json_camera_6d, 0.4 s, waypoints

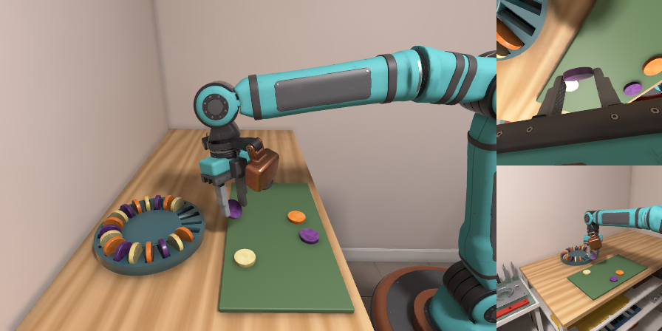R -32 89 619, 12 94 33, 69 -32 65, 42. Base. Camera 455, 1 -89 -45
{"arm": {"position": [-0.032, 0.089, 0.619], "rotation": [-0.717, -0.148, 0.681, 0.687, -0.321, 0.652], "gripper": 0.042}, "base": [0.000, 0.000, 0.000]}

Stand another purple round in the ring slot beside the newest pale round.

{"arm": {"position": [-0.125, 0.061, 0.664], "rotation": [-0.661, -0.616, 0.429, 0.705, -0.313, 0.637], "gripper": 0.039}, "base": [0.000, 0.000, 0.000]}
